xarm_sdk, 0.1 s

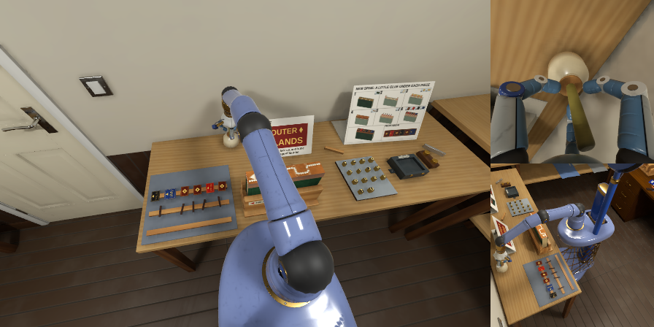R 739 87 880, 18 4 -98, 98 -1 18, 37, tips 0 -27 133, 23 13 132, -23 13 133. Base. Head -10 54. Camera 12 138 1596, 58 -10 -81, -18 -98 0
arm.set_servo_cartesian([739.4, 87.0, 879.6, 169.6, -2.2, 89.8])
arm.set_gripper_position(222)
arm.move_thumb(0.0, -27.1, 132.9)
arm.move_index(23.1, 12.8, 132.3)
arm.move_middle(-22.9, 13.0, 132.5)
base.move(0.0, 0.0, 0.0)
head.move(-10.1, 53.9)

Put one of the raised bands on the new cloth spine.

arm.set_servo_cartesian([739.5, 87.1, 884.9, 169.6, -2.2, 89.8])
arm.set_gripper_position(208)
arm.move_thumb(0.0, -24.0, 132.9)
arm.move_index(21.1, 11.9, 132.2)
arm.move_middle(-20.9, 12.1, 132.5)
base.move(0.1, 0.0, 0.0)
